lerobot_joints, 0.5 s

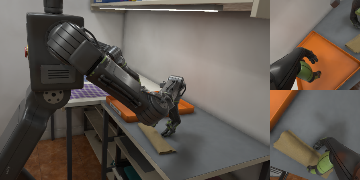R joints 50 16 -56 74 48 -102 47, 455 -91 838, -67 -2 -75, 75 -7 -66, 62, tips 15 9 125, 23 84 126, 7 87 125, -10 40 65, -22 39 57. L joints 68 62 -86 127 38 -66 66, 431 200 931, 0 1 -100, -99 16 0, 30, tips 15 -24 124, 24 -69 125, 7 -69 125, -10 -40 66, -21 -39 59. Torso joints 470. Base. Camera -67 -891 1318, 41 86 -30, 91 -41 7
{"right_j1.pos": 49.8, "right_j2.pos": 15.6, "right_j3.pos": -55.9, "right_j4.pos": 74.3, "right_j5.pos": 47.9, "right_j6.pos": -101.9, "right_j7.pos": 46.7, "right_grip.pos": 64, "right_thumb_x.pos": 15.0, "right_thumb_y.pos": 8.6, "right_thumb_z.pos": 124.6, "right_index_x.pos": 23.2, "right_index_y.pos": 83.6, "right_index_z.pos": 125.9, "right_middle_x.pos": 6.5, "right_middle_y.pos": 87.1, "right_middle_z.pos": 125.0, "right_ring_x.pos": -10.2, "right_ring_y.pos": 40.1, "right_ring_z.pos": 64.7, "right_little_x.pos": -21.7, "right_little_y.pos": 39.4, "right_little_z.pos": 57.3, "left_j1.pos": 67.7, "left_j2.pos": 61.6, "left_j3.pos": -86.5, "left_j4.pos": 127.5, "left_j5.pos": 38.1, "left_j6.pos": -65.9, "left_j7.pos": 66.1, "left_grip.pos": 32, "left_thumb_x.pos": 15.2, "left_thumb_y.pos": -23.8, "left_thumb_z.pos": 124.5, "left_index_x.pos": 23.6, "left_index_y.pos": -69.2, "left_index_z.pos": 125.1, "left_middle_x.pos": 6.6, "left_middle_y.pos": -69.3, "left_middle_z.pos": 124.9, "left_ring_x.pos": -9.8, "left_ring_y.pos": -40.0, "left_ring_z.pos": 66.0, "left_little_x.pos": -21.5, "left_little_y.pos": -38.9, "left_little_z.pos": 59.4, "t1.pos": 470.3, "forward.pos": 0.0, "left.pos": 0.0, "turn_left.pos": 0.0}

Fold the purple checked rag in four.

{"right_j1.pos": 47.6, "right_j2.pos": 21.2, "right_j3.pos": -58.5, "right_j4.pos": 89.6, "right_j5.pos": 39.8, "right_j6.pos": -96.7, "right_j7.pos": 54.8, "right_grip.pos": 66, "right_thumb_x.pos": 15.5, "right_thumb_y.pos": 7.8, "right_thumb_z.pos": 124.5, "right_index_x.pos": 23.3, "right_index_y.pos": 86.4, "right_index_z.pos": 124.7, "right_middle_x.pos": 6.8, "right_middle_y.pos": 86.0, "right_middle_z.pos": 125.7, "right_ring_x.pos": -10.3, "right_ring_y.pos": 40.5, "right_ring_z.pos": 65.9, "right_little_x.pos": -20.8, "right_little_y.pos": 39.3, "right_little_z.pos": 59.5, "left_j1.pos": 67.7, "left_j2.pos": 61.7, "left_j3.pos": -86.4, "left_j4.pos": 127.5, "left_j5.pos": 38.1, "left_j6.pos": -65.9, "left_j7.pos": 66.1, "left_grip.pos": 32, "left_thumb_x.pos": 15.2, "left_thumb_y.pos": -23.4, "left_thumb_z.pos": 124.2, "left_index_x.pos": 23.8, "left_index_y.pos": -70.1, "left_index_z.pos": 125.3, "left_middle_x.pos": 6.6, "left_middle_y.pos": -69.3, "left_middle_z.pos": 124.8, "left_ring_x.pos": -9.9, "left_ring_y.pos": -40.0, "left_ring_z.pos": 66.1, "left_little_x.pos": -21.3, "left_little_y.pos": -38.9, "left_little_z.pos": 59.5, "t1.pos": 470.2, "forward.pos": -0.2, "left.pos": 0.2, "turn_left.pos": 0.0}
